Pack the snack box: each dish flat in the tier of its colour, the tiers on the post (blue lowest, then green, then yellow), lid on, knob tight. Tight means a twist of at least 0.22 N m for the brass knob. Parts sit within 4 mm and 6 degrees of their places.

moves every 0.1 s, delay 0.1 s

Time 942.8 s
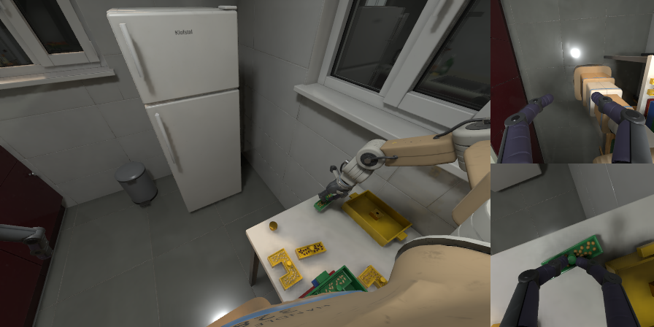C543 R585650357499598521600500505009t500486646i500512646e614545309 L403577273500600500590500543059t500538646i500462646e378502227 E474543

R461470469497515500500t500509496i500487494
R457474467497522499500t500511495i500485493
R457477466497529499500t500512495i500483492
R458479468499534499500t500513494i500481491
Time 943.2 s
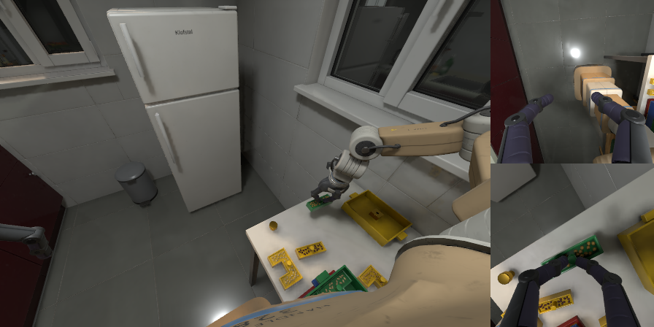C543 R572639346503598518599500484008t500487646i500512646e611542313 L403577274500600500590500543059t500538646i500462646e378502227 E474543

R461481469500535499500t500514494i500480490e453488532 Le500500501
R471485475501527499500i500479490e456485525
R481489482501518499500t500514494e465487517
R490494490500509500500e481492508
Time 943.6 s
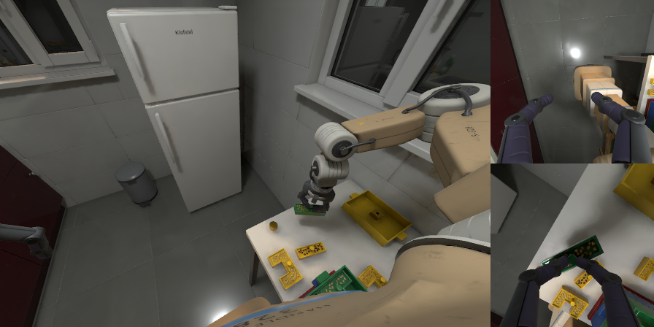C543 R557632334512598515581500442008t500487645i500512646e594537325 L404578273500600500590500543059t500538646i500462646e378502227 E474543

Re492496503
hold
hold
hold
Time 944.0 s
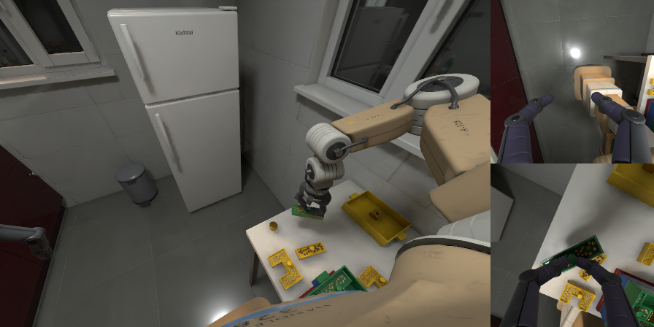C543 R554631332513598514576500436008t500487645i500512646e590536327 L404578273500600500590500543059t500538646i500462646e378502227 E474543

hold
B499500497
B498501487
B495503473
